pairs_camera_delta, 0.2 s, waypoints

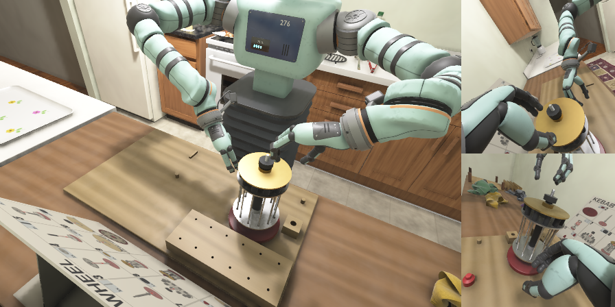R 8 23 656, 35 71 61, 15 60 -79, 24, tips 13 21 105, 17 58 106, 3 58 105. L 115 6 470, -22 54 81, 97 22 11, 40, tips 12 -13 104, 18 -66 105, 3 -66 105. Base. Camera 541, 7 -78 -62

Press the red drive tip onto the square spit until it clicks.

R: position x=+29 y=+1 z=+15 rotation rx=-1.3 ry=-8.9 rz=+1.2 grip=-5 thumb thumb_x=+0 thumb_y=+2 thumb_z=-1 index index_x=+0 index_y=-2 index_z=-1 middle middle_x=+0 middle_y=-2 middle_z=-1 | L: position x=+12 y=+12 z=+0 rotation rx=+6.1 ry=-6.3 rz=-2.8 grip=-1 thumb thumb_x=+0 thumb_y=+0 thumb_z=+0 index index_x=+0 index_y=+0 index_z=+0 middle middle_x=+0 middle_y=+0 middle_z=+0 | base forward=+0 left=+0 turn_left=+0.0
